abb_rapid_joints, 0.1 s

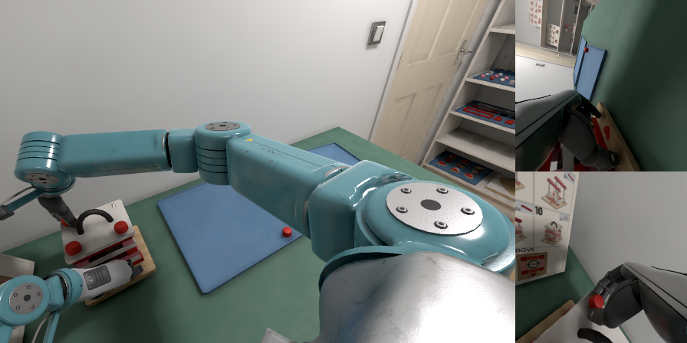R joints 86 26 -78 70 48 -69 53, 676 -177 144, 0 -1 -100, 99 -11 0, 26, tips 14 26 124, 24 67 125, 6 67 125. L joints 71 -6 -84 50 92 -38 -82, 540 -167 23, 46 -22 -86, 40 92 -2, 46, tips 10 -5 123, 13 -89 125, 6 -43 73. Torso joints 290. Base. Head -59 37. Camera 118 -74 560, 41 -68 -60, -86 -52 0
T_ROB_R: MoveAbsJ [85.9,25.9,-78.4,69.7,48.4,-68.9,53.5], vmax, fine, tool0;
T_ROB_R: g_MoveTo 26.4;
T_ROB_R: Set_thumb [13.7,25.9,124.3];
T_ROB_R: Set_index [23.9,67.5,125.5];
T_ROB_R: Set_middle [6.3,67.1,125.2];
T_ROB_L: MoveAbsJ [71.4,-6.0,-84.4,50.4,91.7,-37.6,-81.8], vmax, fine, tool0;
T_ROB_L: g_MoveTo 46.4;
T_ROB_L: Set_thumb [9.9,-4.8,123.5];
T_ROB_L: Set_index [12.6,-89.1,125.3];
T_ROB_L: Set_middle [6.4,-43.3,72.9];
Set_torso [290.2];
Set_base [0.0,0.0,0.0];
Set_head [-58.9,37.2];

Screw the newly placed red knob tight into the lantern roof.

T_ROB_R: MoveAbsJ [85.7,29.3,-76.9,65.6,66.5,-57.0,18.7], vmax, fine, tool0;
T_ROB_R: g_MoveTo 27.1;
T_ROB_R: Set_thumb [13.3,26.2,124.3];
T_ROB_R: Set_index [23.9,67.7,125.5];
T_ROB_R: Set_middle [6.3,67.4,125.2];
T_ROB_L: MoveAbsJ [70.9,-6.5,-84.5,48.8,92.1,-38.2,-82.9], vmax, fine, tool0;
T_ROB_L: g_MoveTo 45.4;
T_ROB_L: Set_thumb [15.5,-5.2,124.0];
T_ROB_L: Set_index [15.4,-87.5,125.6];
T_ROB_L: Set_middle [6.4,-43.4,72.4];
Set_base [-0.1,-0.2,0.0];
Set_head [-58.8,37.2];
